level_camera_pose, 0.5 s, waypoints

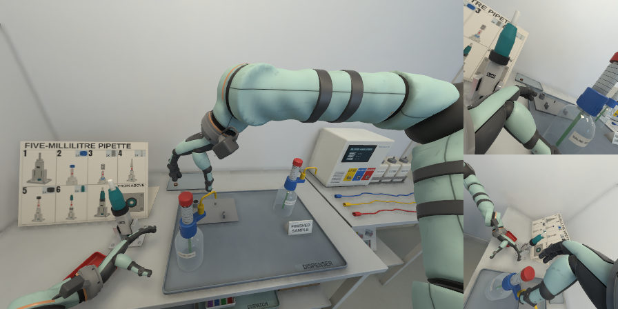R -66 203 254, 1 100 -1, -93 1 37, 65, tips 13 0 105, 18 78 105, 3 78 105. L -180 439 251, 92 26 30, 32 0 -95, 81, tips 13 21 97, 17 -100 97, 3 -101 99. Base. Head -25 18. Camera 541, 4 47 88, 100 -8 0
R483551314501600499407501537065t500500500i500500500m500500500 L455610313592526530532500405081t500500500i500500500m500500500 B500500500 E500500

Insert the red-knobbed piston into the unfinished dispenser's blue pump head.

R489548307501600498407502537065i500501500m501500500 L454609312592527530531500405081t499501500 E502502
